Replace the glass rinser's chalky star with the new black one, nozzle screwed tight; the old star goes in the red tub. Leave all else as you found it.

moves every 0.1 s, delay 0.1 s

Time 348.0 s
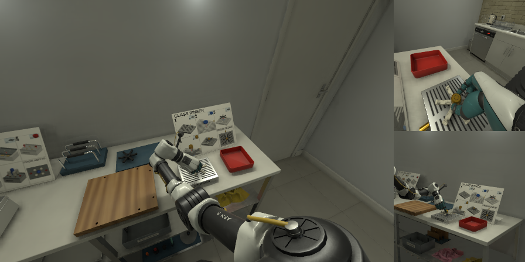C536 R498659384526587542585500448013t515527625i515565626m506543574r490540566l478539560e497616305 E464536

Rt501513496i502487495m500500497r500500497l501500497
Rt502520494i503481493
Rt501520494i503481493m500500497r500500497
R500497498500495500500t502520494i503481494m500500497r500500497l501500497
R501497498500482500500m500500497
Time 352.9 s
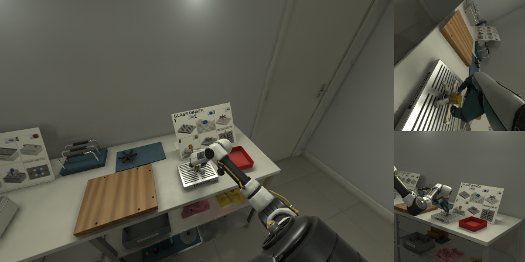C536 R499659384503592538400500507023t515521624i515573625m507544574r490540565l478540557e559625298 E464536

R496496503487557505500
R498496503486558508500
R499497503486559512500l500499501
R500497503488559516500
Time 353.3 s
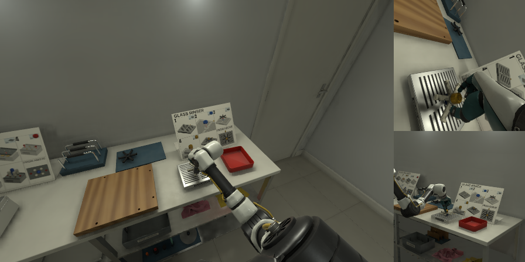C536 R499659384513598516425500566023t515521624i515573625m507544574r490540566l479540559e548631294 E464536

R502498502491559519500
R503498501494559520500
R503498499498559521500
R502498497502559521500
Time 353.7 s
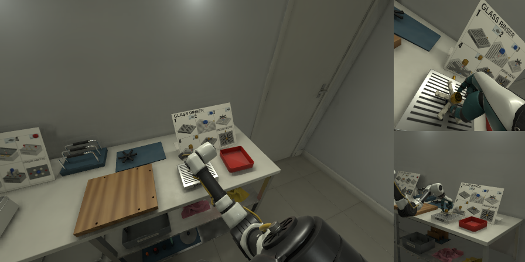C536 R499658384490599501504500600023t515521624i515573625m507544574r490540566l478539560e537634290 E464536

R502500496507558520500
R501500495511558519500
R499500494514559516500
R497500494514559512500
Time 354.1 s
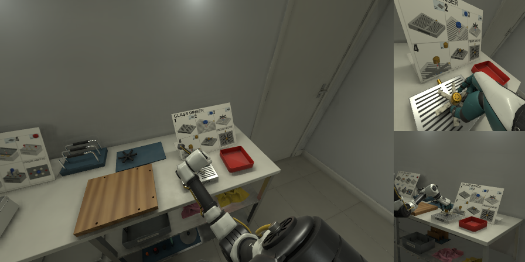C536 R499659384474594523565500576023t515521624i515573625m507544574r490540566l478539560e530637285 E464536

R495500495513560508500
R494499497508559503500
R493498499504556500500
R494497501501552499500
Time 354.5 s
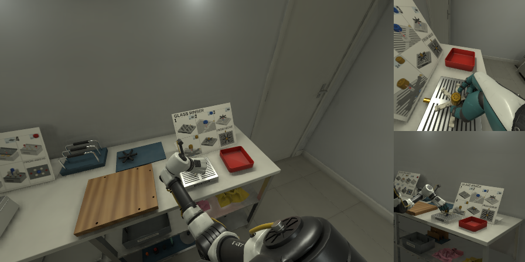C536 R499659384496587549600501508023t515521624i515573625m507544574r490540566l478539560e512634286 E464536

R495498501500546500500
R496497500500539500500
R498496499500524500500
R499496498500510500500
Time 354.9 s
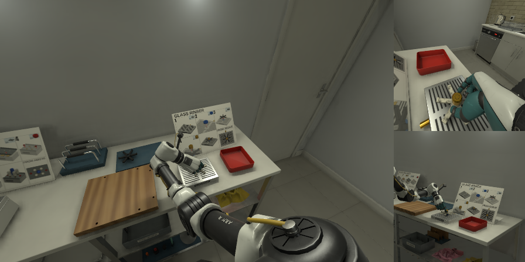C536 R499659384524587544587500451023t515521624i515573625m507544574r490540566l478539560e498619302 E464536

hold
R500498498
hold
hold
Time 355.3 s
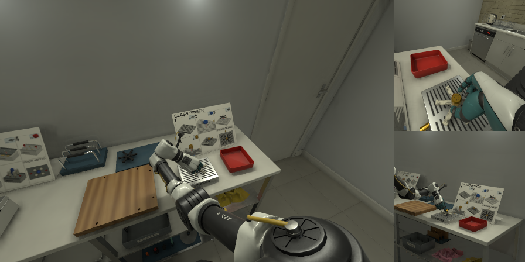C536 R499659384526587543585500448023t515521624i515573625m507544574r490540566l478539560e497616305 E464536

hold
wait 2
Rt500505500i500495500
hold
Rt500505500i500495500
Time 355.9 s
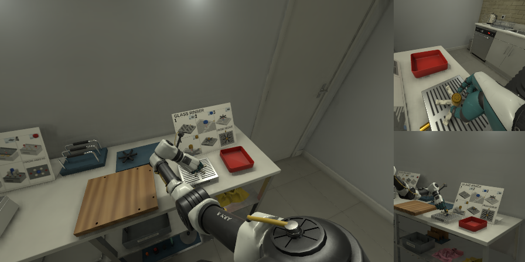C536 R499659384526587543585500448019t515523624i515571625m507544574r490540566l478539560e497616305 E464536

Rt500505500i500495500
Rt500504500i500495500
Rt500499500i500495500
R500499499500497500500t500504499i500495499
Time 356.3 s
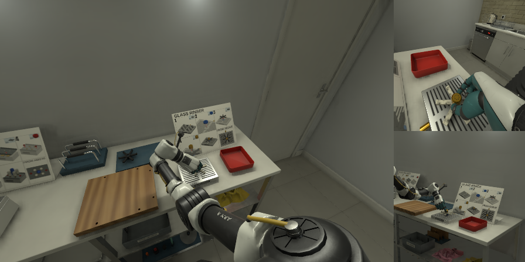C536 R499659384526587543585500448014t515526625i515566626m507544574r490540566l478539560e497616305 E464536

R501499498500484500500t501512497i502489497m500500498r500500497l501501498
R502499498500469500500t502520494i503482494m500500497
R504499497500460500500t501520494i503480493r500500497l501501497
R505498498500453500500t501520494i503479493m500500497r500500497l501500497
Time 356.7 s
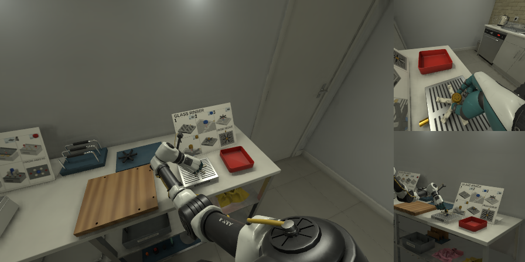C536 R499659384514587547596500471011t516528624i516565626m507544572r490540564l479540558e503626295 E464536

R505498499500447500500m500500497r500500497
R505498501496442498500m500500497r500500497l500500498
R503497502491440495500m500500497r500500497l500500498
R501497504487439490500
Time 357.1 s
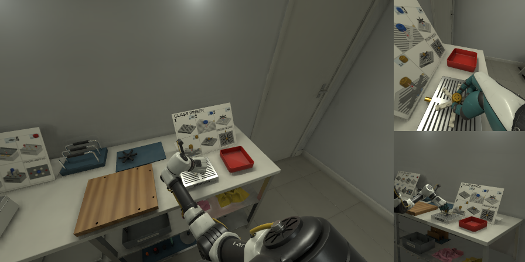C536 R499659384481589542592500540011t515528624i515565625m507544568r490540561l479540555e521636283 E464536

R499497504486440486500m500500497r500501497l500501498
R497497504488440482500
R496497503491440479500m500500497l500501498
R495497501496441478500
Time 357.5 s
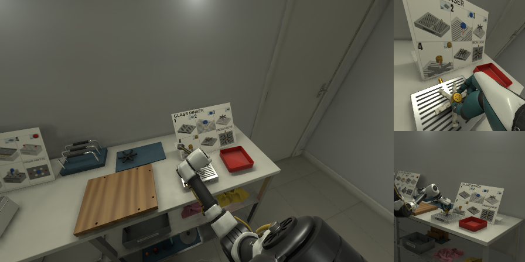C536 R499659385480598508535500594011t515529624i515565626m507544565r490541558l478541552e534635289 E464536

R495498499500441478500m500501498r500501499l500501499
R495498497505441479500
R496498496508441480500
R497499495512441483500t503519494r499501499
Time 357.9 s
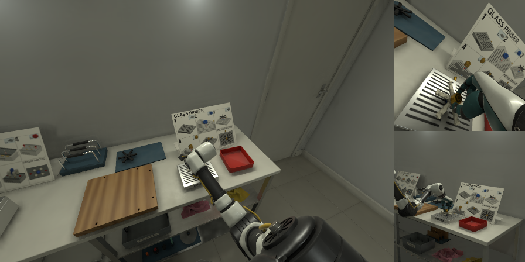C536 R498659385503600502467500594011t514529624i515565626m507545563r490541557l478541551e539633292 E464536

R499499494515440485500
R500499494516442490500
R502499494515444493500
R503499495513446497500
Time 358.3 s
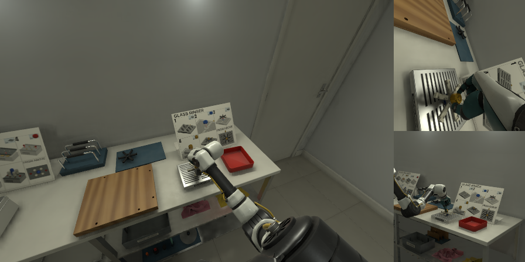C536 R498659384511594531406500535011t515528624i515565626m507545563r490542556l478542551e555628295 E464536

R503499496511447500500
R504499498508449501500
R504499499506450502500
R504499500504450502500
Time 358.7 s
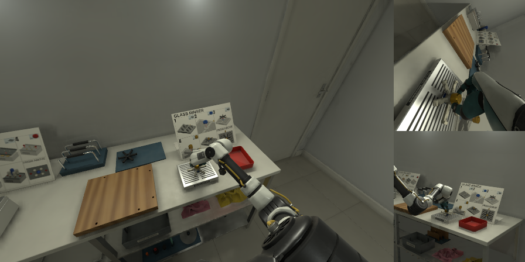C536 R498659384489589544403500475011t515528624i515565625m507545563r489542556l478542551e562621302 E464536

R504499501503452502500
R503499502501456501500
R502499502500460500500
R501498501500467500500
